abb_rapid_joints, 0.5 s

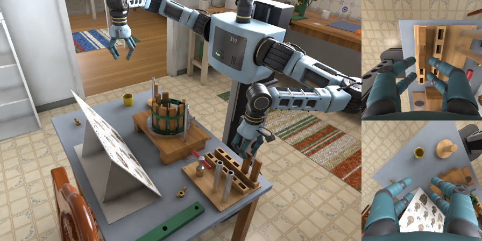R joints 119 48 -104 89 -71 98 76, 503 -247 291, 0 0 -100, -81 59 0, 36, tips 19 -26 131, 19 26 131, -19 26 131, -19 -26 131. L joints 119 102 -123 134 -98 90 34, 320 364 116, 0 0 -100, 100 0 0, 23, tips 19 19 131, 19 -19 131, -19 -18 131, -19 19 131. Torso joints 630. Base. Camera 908 786 734, -47 -66 -59, -83 56 4
T_ROB_R: MoveAbsJ [118.7,47.6,-103.9,88.6,-71.3,97.8,76.2], vmax, fine, tool0;
T_ROB_R: g_MoveTo 35.7;
T_ROB_R: Set_thumb [18.8,-26.1,131.4];
T_ROB_R: Set_index [18.6,25.7,131.1];
T_ROB_R: Set_middle [-18.6,25.9,130.9];
T_ROB_R: Set_ring [-18.6,-26.4,131.1];
T_ROB_L: MoveAbsJ [119.1,101.8,-123.4,134.0,-97.5,90.3,33.9], vmax, fine, tool0;
T_ROB_L: g_MoveTo 22.6;
T_ROB_L: Set_thumb [18.5,19.4,130.6];
T_ROB_L: Set_index [18.6,-19.3,130.8];
T_ROB_L: Set_middle [-18.6,-18.3,130.8];
T_ROB_L: Set_ring [-18.6,18.6,131.1];
Set_torso [629.9];
Set_base [0.0,0.0,0.0];

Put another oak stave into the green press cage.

T_ROB_R: MoveAbsJ [118.7,47.7,-103.8,88.7,-71.3,97.8,76.2], vmax, fine, tool0;
T_ROB_R: g_MoveTo 36.5;
T_ROB_R: Set_index [18.6,26.4,131.2];
T_ROB_R: Set_middle [-18.6,26.2,131.3];
T_ROB_R: Set_ring [-18.6,-26.3,131.0];
T_ROB_L: MoveAbsJ [119.1,101.8,-123.3,134.1,-97.6,90.4,34.0], vmax, fine, tool0;
T_ROB_L: g_MoveTo 13.5;
T_ROB_L: Set_thumb [18.5,14.1,130.6];
T_ROB_L: Set_index [18.6,-14.0,130.7];
T_ROB_L: Set_middle [-18.6,-13.1,130.8];
T_ROB_L: Set_ring [-18.6,12.0,131.2];
Set_base [-0.2,0.2,0.0];
